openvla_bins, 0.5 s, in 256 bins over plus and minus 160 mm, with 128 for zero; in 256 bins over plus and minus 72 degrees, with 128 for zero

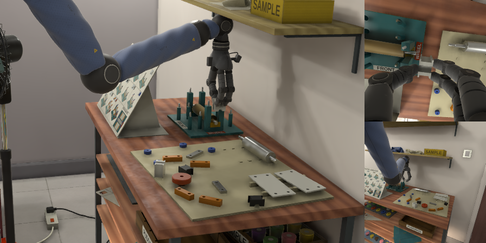R 128 -80 2107, -3 96 29, 43 27 -86, 22, tips 0 -24 177, 15 22 178, -15 20 178. Base. Camera 1464, 4 -95 -30

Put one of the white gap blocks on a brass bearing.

119 114 160 128 130 129 13 128 128 128 128 128 128 128 128 128 128 128 128
